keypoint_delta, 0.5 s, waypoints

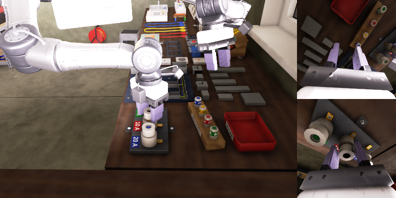R -10 390 545, 0 100 0, 71 0 -70, 43. L 198 296 650, 14 95 -29, -90 0 -44, 37. Base. Camera 454, -2 53 84, 100 4 0

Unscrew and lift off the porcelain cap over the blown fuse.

R500500500528499473473500527 B500500500
